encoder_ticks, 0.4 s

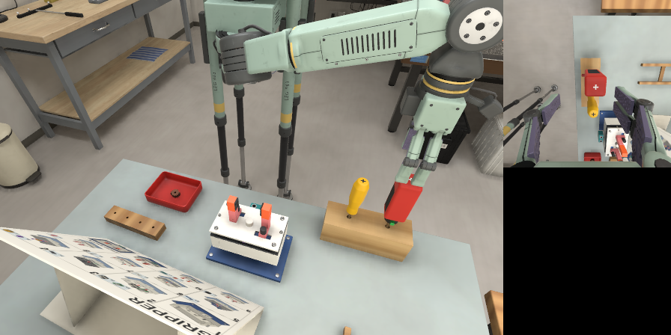R joints -15 116 -82 64 -69 107 -3, 598 454 259, 1 1 -100, 100 -5 1, 88. Torso joints 604. Base. Camera 1063 290 631, -69 -21 -70, -28 96 -2
1877,3368,1111,2772,1259,3264,2009,88,604,0,0,2048

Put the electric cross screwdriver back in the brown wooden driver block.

2005,3400,1193,2966,1333,3265,2109,120,604,0,0,2048
